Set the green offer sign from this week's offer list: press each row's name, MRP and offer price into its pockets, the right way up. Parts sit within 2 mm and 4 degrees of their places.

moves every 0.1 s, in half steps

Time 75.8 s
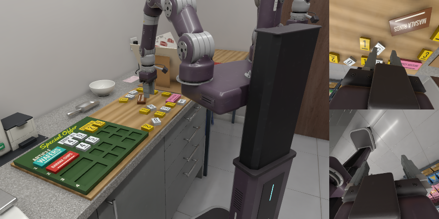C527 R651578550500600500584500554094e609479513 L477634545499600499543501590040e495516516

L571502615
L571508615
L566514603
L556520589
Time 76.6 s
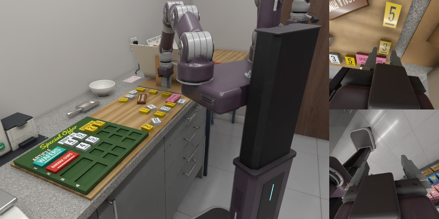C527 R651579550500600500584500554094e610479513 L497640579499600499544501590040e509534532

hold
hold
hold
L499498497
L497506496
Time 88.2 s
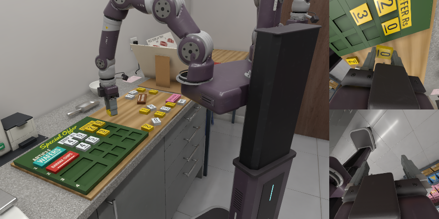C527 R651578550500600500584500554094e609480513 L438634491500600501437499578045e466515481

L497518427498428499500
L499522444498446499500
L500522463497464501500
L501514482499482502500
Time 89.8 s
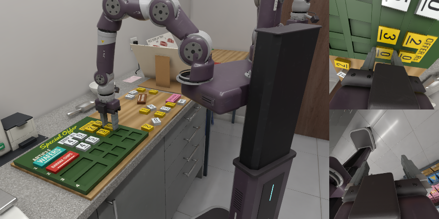C527 R651578550500600500584500554094e609479513 L438645479499600500410499544045e460522475

hold
hold
L501502498499500497514
L501504498499500497507
hold
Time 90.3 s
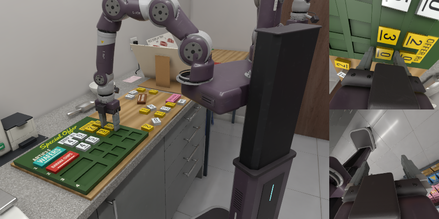C527 R651578550500600500584500554094e609480513 L438645479500600500410500544052e460523475

L503498499500500500500
L503484499
L500460500
L502448508500506500500
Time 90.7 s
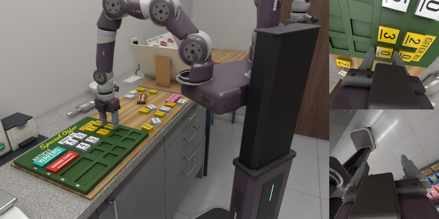C527 R651578550500600500584500554094e609480513 L438642479500600500410500544052e462520474

L509454521500518500500
L517470539500538500500
L522482563500558500500
L528488580500574500500
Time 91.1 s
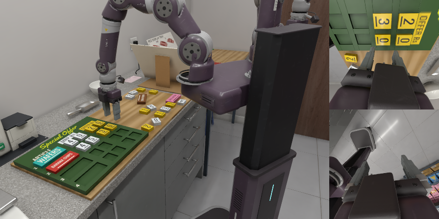C527 R651578550500600500584500554094e609480513 L440635487499600500424499565052e466514479

L531492591501584498500
L534496595501588498500
L534498595501590498500
L534498595501590498500
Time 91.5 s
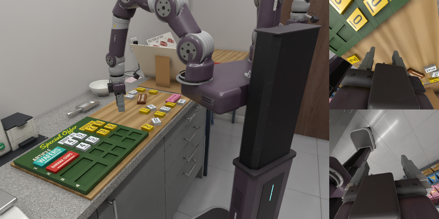C527 R651578550500600500584500554094e609480513 L446634507500600499477501597052e472514492

L533500596503590499500
L533500596503590499500
L533500596503590499500
L534500595503590499500
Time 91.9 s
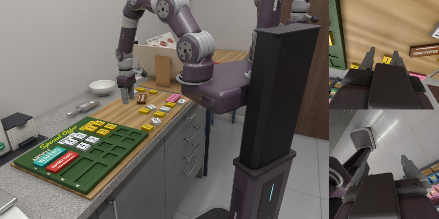C527 R651578550500600500584500554094e609480513 L452634527500600499541501591052e478517504

L534500595503588499500
L533500596503588499500
L533504596503590499500
L531510591503586499500
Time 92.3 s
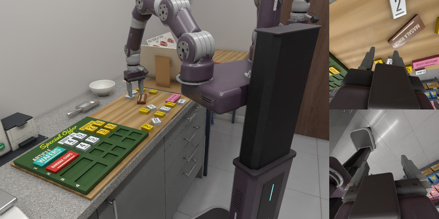C527 R651578550500600500584500554094e609480513 L459634547500600499587500549052e485523514

L528518580503576499500
L524522564503562499500
L517524544503544499500
L510520524502524501500
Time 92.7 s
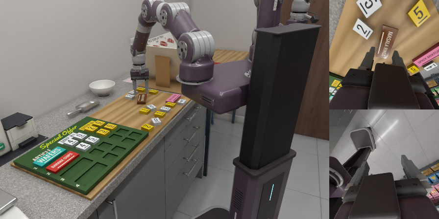C527 R651578550500600500584500554094e609480513 L463639562500600499600500505052e488531522

L504510509502510501500
hold
hold
hold
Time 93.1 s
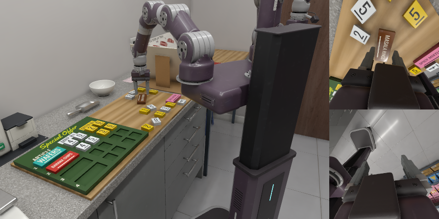C527 R651578550500600500584500554094e609480513 L464640563500600500600500500052e489533523

L498514499
L497530501
L498536499
L499528497
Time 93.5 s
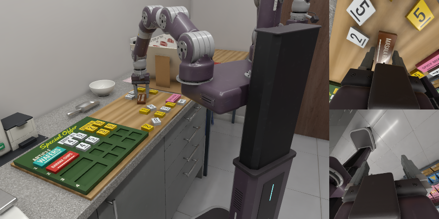C527 R651578550500600500584500554094e609480513 L463646563500600500600500501052e488537524

L500516496
L501504498500500500460
L501498498500500500460
L499498497500500500460
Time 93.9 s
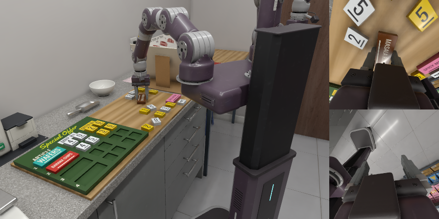C527 R651578550500600500584500554094e609480513 L463647563500600500600500501045e488539524

L499498497500500500490
L501494498500500500490
L501474498500500500490
L500452496
L495442481500492500500
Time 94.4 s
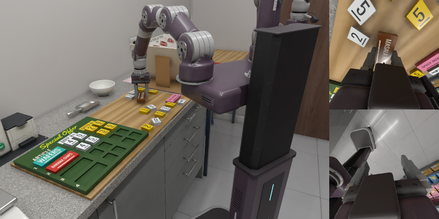C527 R651578550500600500584500554094e609480513 L463643563500600500600500501045e488535523

L489444459500480500500
L478458428500464500500
L471474401498450499500
L464484381498440499500
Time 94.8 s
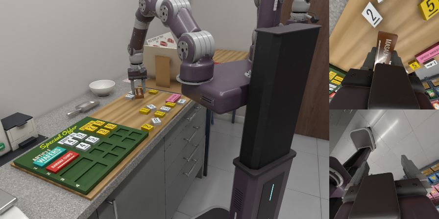C527 R651579550500600500584500554094e610480513 L460634550500600500597500524045e486523515

L461490373498436499500
L461494370498434499500
L461496368497434501500
L463498369497434501500
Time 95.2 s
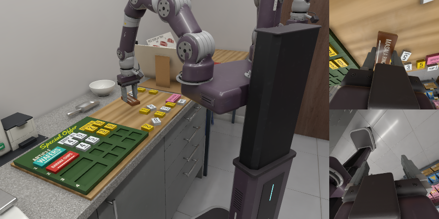C527 R651578550500600500584500554094e610480513 L453633523500600501576499565045e478515501

L462498371497434501500
L461498370497434501500
L462500371497434501500
L463500369498434499500
